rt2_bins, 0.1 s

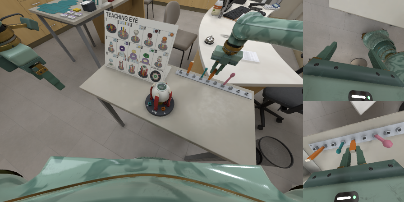R 592 -323 94, 1 0 -100, -41 -91 -1, 17. L 383 360 221, -1 0 -100, -42 -91 1, 96. Base. Camera 159 3 478, 52 2 -86, 4 -100 0

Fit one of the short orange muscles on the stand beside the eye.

0 128 128 132 128 128 128 255 128 128 128 128 128 128 33 128 128 128
